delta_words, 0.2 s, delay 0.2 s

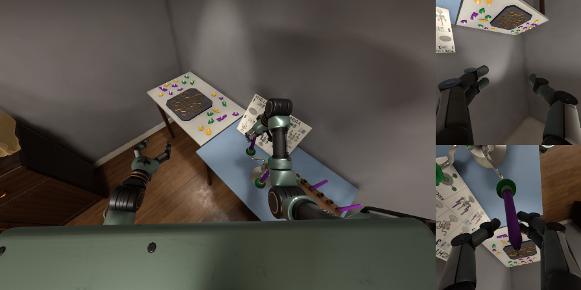R 181 594 429, -14 97 18, -90 -5 -44, 27, tips 0 -22 145, 12 22 146, -12 22 146. L -252 507 324, 6 25 97, -98 -17 10, 68, tips 0 43 146, 12 -41 147, -12 -42 147. Base. Camera 1683, 0 84 54, 100 0 0

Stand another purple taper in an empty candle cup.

R up 21 away 38 tipnear 1 cw 9 tipleft 1 open 1t500500500i500500500 L left 1 open 1t500500500i500500500m500500500 B500500500
